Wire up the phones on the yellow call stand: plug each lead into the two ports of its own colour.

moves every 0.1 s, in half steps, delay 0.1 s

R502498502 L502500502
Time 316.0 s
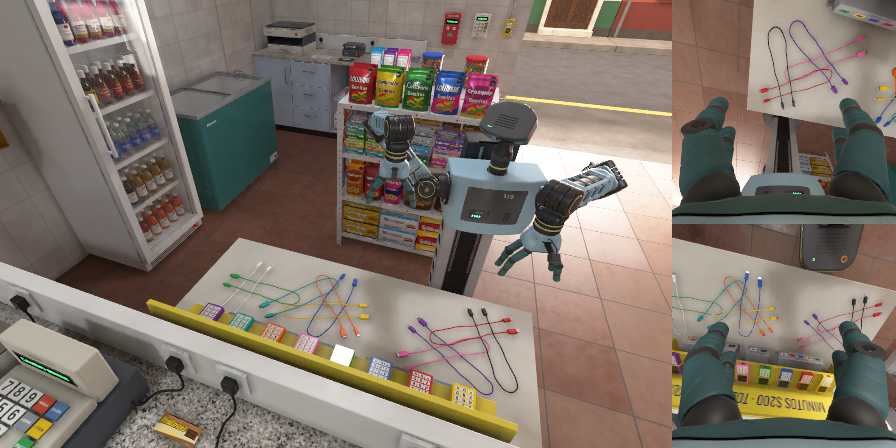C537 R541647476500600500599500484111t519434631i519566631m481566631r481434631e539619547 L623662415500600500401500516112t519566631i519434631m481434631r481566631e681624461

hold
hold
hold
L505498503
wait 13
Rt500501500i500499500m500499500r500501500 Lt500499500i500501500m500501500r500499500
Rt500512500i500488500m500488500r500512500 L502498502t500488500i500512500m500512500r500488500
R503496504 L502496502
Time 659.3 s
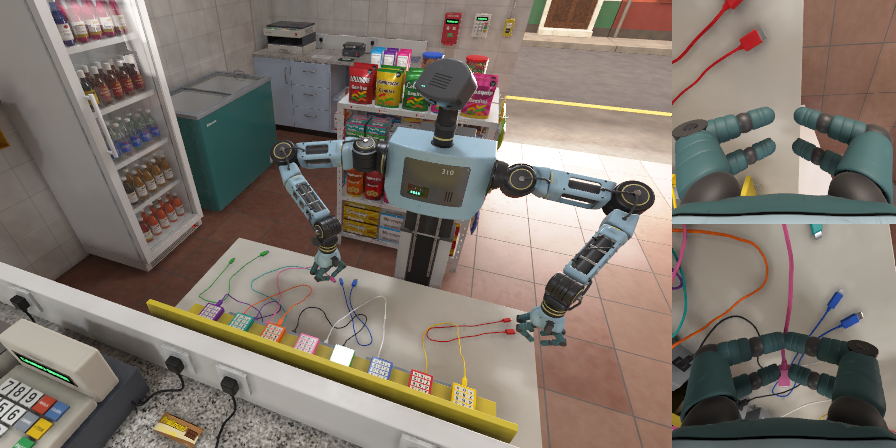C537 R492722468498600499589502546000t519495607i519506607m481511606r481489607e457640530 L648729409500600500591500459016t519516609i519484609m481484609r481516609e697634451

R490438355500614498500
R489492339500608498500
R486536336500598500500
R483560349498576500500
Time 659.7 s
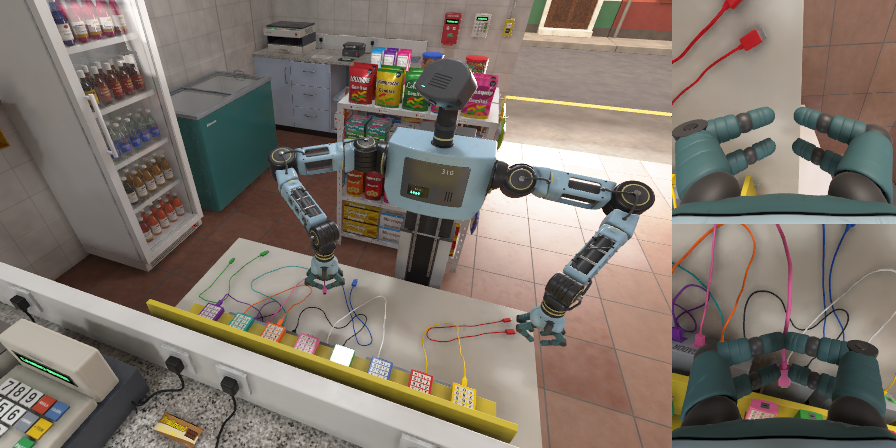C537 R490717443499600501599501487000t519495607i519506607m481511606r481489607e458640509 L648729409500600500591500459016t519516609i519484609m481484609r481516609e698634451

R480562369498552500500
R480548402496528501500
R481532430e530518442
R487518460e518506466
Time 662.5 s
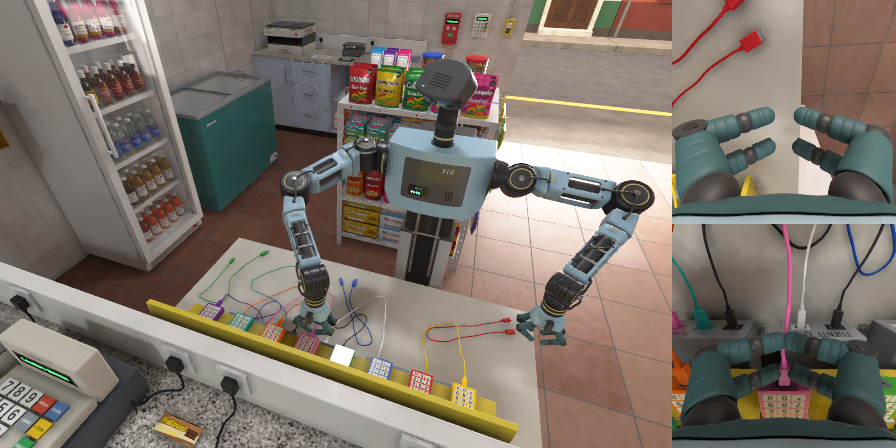C537 R484727417498600499593501464000t519495607i519506607m481511606r481489607e468647487 L648729409499600500591500459016t519516609i519484609m481484609r481516609e697635451

R501500504t500509491i500485485m500484486r500516486
Rt500498498i500498496m500495497r500505497
R500498502t500490501i500509501m500504502r500496502
Rt500488502i500512502m500506503r500494502
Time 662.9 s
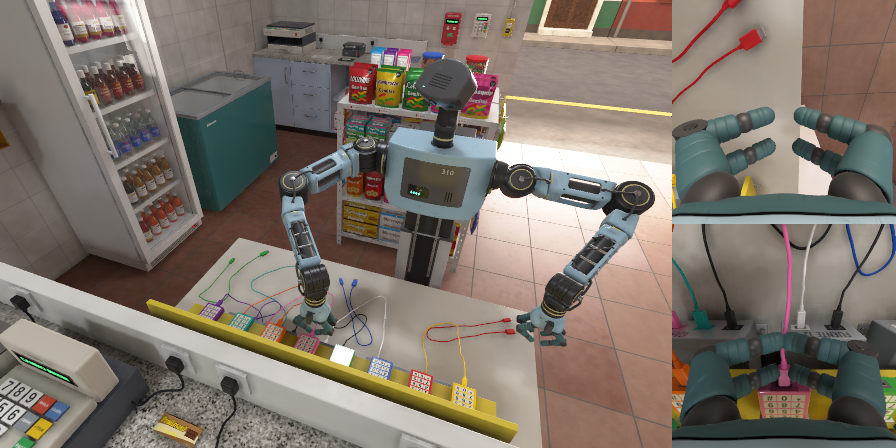C537 R484727417499600499593501464000t519492607i519507606m481512607r481488607e467646488 L648729408500600500591500459016t519516609i519484609m481484609r481516609e698634451

Rt500490502i500512503m500506502r500494502
Rt500496501i500506502m500505502
Rm500501501r500499501
hold
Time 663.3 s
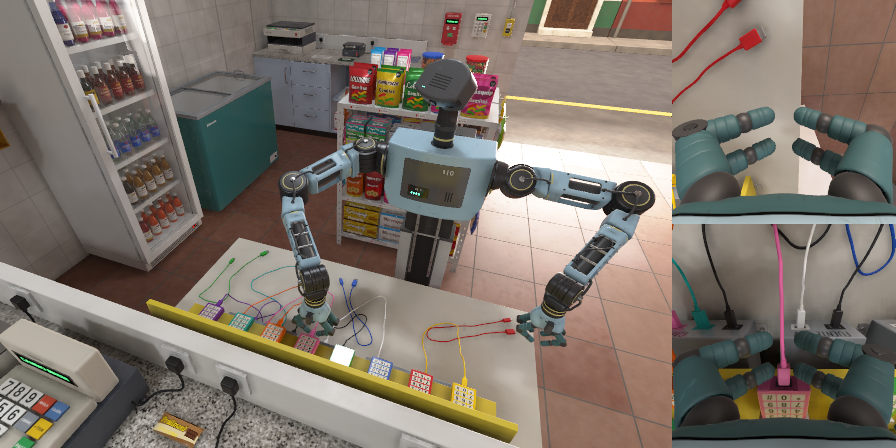C537 R484727417499600500593501464017t519483609i519517609m481518609r481482609e468646488 L648729408500600500591500459016t519516609i519484609m481484609r481516609e698634451

Rm500499500r500501500
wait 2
R502480514t500498501i500502500m500502500r500498500
R507462529500496500500
R515456570500476500500t500498500
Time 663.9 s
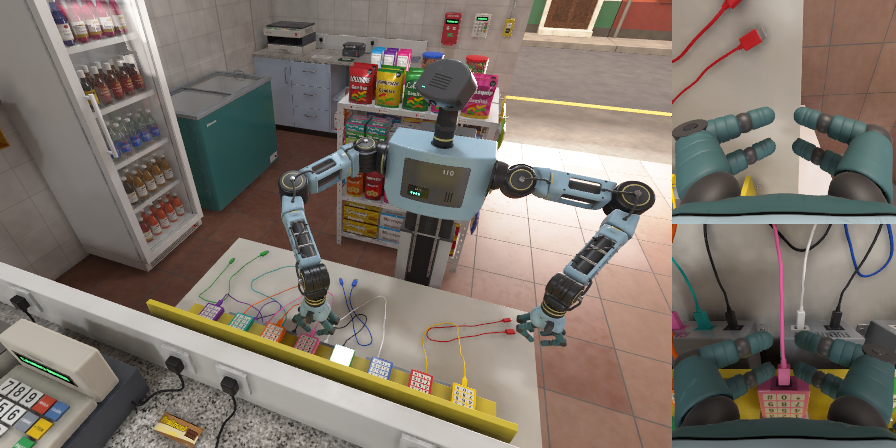C537 R484726418499600499593501464019t519483609i519518609m481518610r481482609e467646488 L648729408500600500591500459016t519516609i519484609m481484609r481516609e698634451

R522464610500452500500
R528480645502422498500e455478608
R529492661502402498500e461480619
R530500663504388497500e471484619
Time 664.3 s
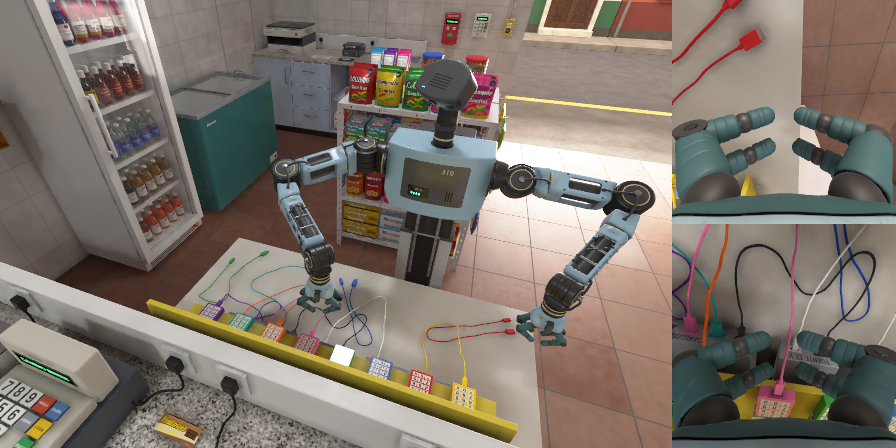C537 R488720438499600498600501499021t519481609i519519609m481519610r481481609e459641506 L648729409500600500591500459016t519516609i519484609m481484609r481516609e698634452

R531510659504382497500
R534530652504380499500
R535552646504384499500
R536574630504400499500
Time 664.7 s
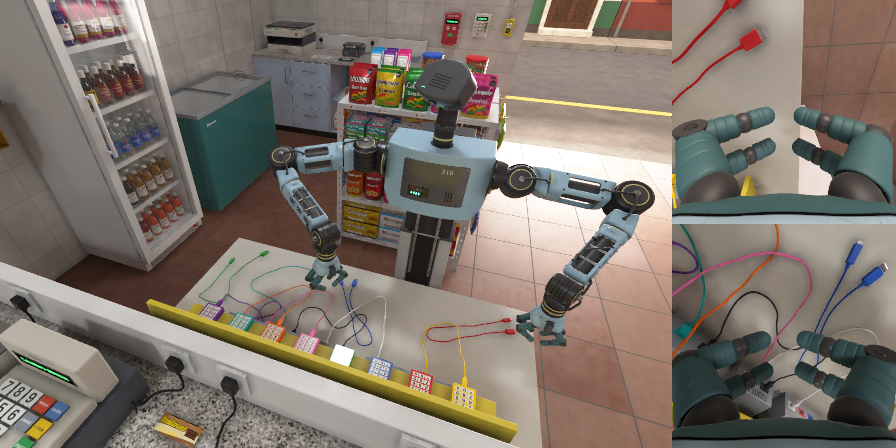C537 R493724463499600499580501560021t519481609i519519609m481519610r481481609e457641524 L648729409500600500591500459016t519516609i519484609m481484609r481516609e698634451

R534584612504422499500
R529576584502452500500
R523558561
R515536538500492498500
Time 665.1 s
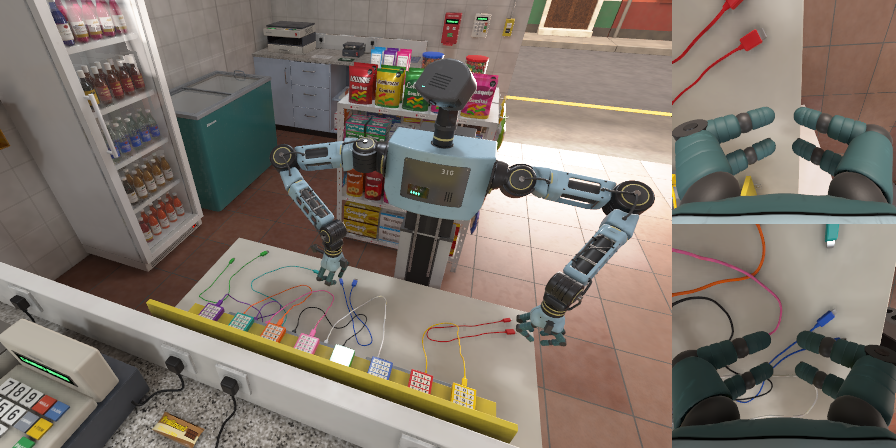C537 R498737478500600500554500584021t519481609i519519609m481519610r481481609e457644530 L648729409500600500591500459016t519516609i519484609m481484609r481516609e698635451

R508520523
R504508509
R501502504500500500500
hold
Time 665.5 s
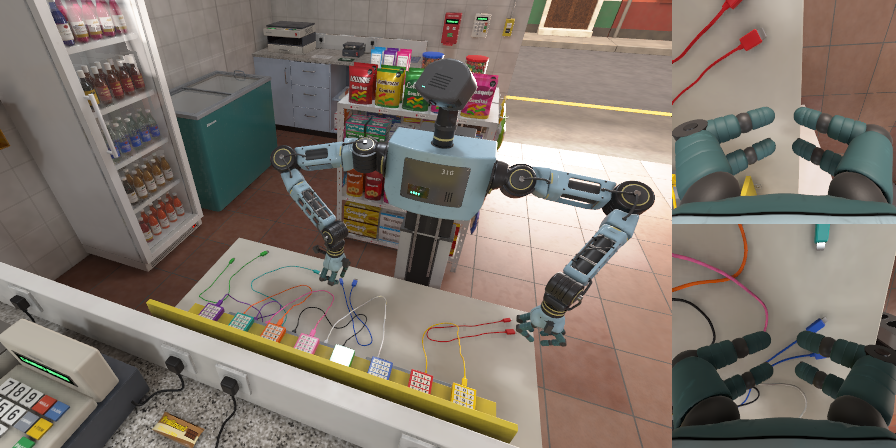C537 R499739481500600500553500585021t519481609i519519609m481519610r481481609e458644531 L648729409500600500591500459016t519516609i519484609m481484609r481516609e698635451

hold
B500496500
B499485501
B498469502
B497455502
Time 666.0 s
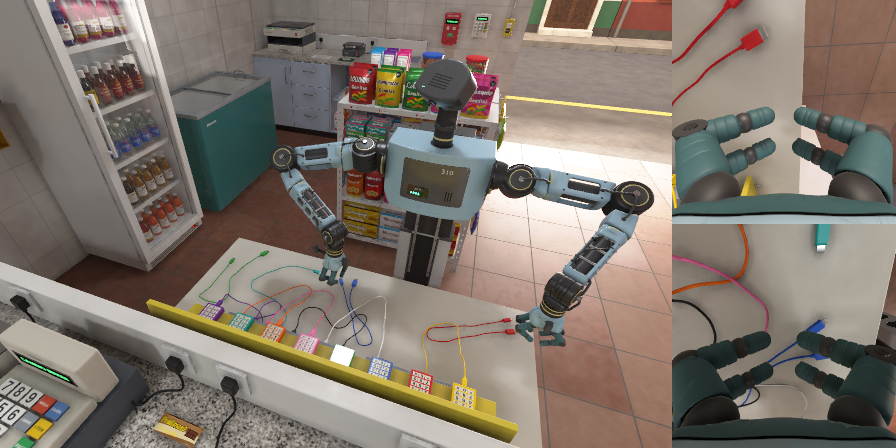C537 R497739482500600500553500585021t519481609i519519609m481519610r481481609e452644533 L646730410499600500591501459016t519516609i519484609m481484609r481516609e692635454

B496447502
B496446502
B497451502
B498462502
